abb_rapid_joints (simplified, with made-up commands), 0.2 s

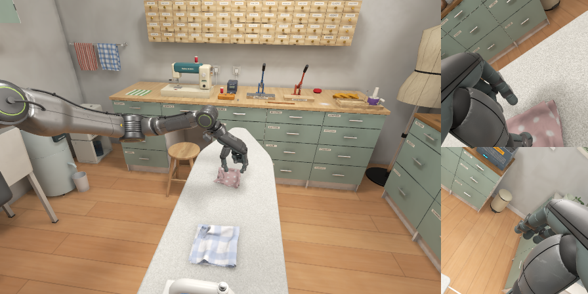R joints 121 7 36 13 -115 27, 709 44 1567, 0 0 -100, 100 0 0, 114, tips 18 -13 147, 25 124 148, 5 125 149, -15 125 145, -33 123 122. L joints 18 57 89 54 -70 7, 642 606 938, -1 -1 -100, -100 -3 1, 28, tips 18 -24 148, 18 -88 149, 8 -52 88, -12 -48 79, -25 -46 71. Torso joints 772. Camera 686 -169 1469, -11 87 -48, 99 14 1
T_ROB_R: MoveAbsJ [120.7,6.7,36.0,13.4,-115.3,27.0], v10, fine, tool0;
T_ROB_R: g_MoveTo 114.2;
T_ROB_R: Set_thumb [17.7,-12.7,147.0];
T_ROB_R: Set_index [25.1,124.1,148.4];
T_ROB_R: Set_middle [4.7,124.6,149.1];
T_ROB_R: Set_ring [-14.9,125.1,144.7];
T_ROB_R: Set_little [-33.4,122.9,122.4];
T_ROB_L: MoveAbsJ [17.6,57.2,89.5,53.8,-70.0,7.0], v10, fine, tool0;
T_ROB_L: g_MoveTo 28.3;
T_ROB_L: Set_thumb [17.9,-23.9,147.8];
T_ROB_L: Set_index [18.3,-88.0,149.5];
T_ROB_L: Set_middle [7.6,-51.9,88.2];
T_ROB_L: Set_ring [-11.6,-48.1,78.9];
T_ROB_L: Set_little [-25.1,-46.4,71.2];
Set_torso [771.6];

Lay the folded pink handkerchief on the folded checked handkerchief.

T_ROB_R: MoveAbsJ [120.7,6.8,36.1,13.4,-115.4,27.0], v10, fine, tool0;
T_ROB_L: MoveAbsJ [18.3,58.1,85.5,55.4,-68.1,3.6], v150, fine, tool0;
T_ROB_L: Set_thumb [18.1,-23.5,148.1];
T_ROB_L: Set_index [18.3,-87.8,149.5];
T_ROB_L: Set_middle [7.6,-51.5,87.9];
T_ROB_L: Set_ring [-12.1,-48.1,78.6];
T_ROB_L: Set_little [-24.7,-46.5,71.3];
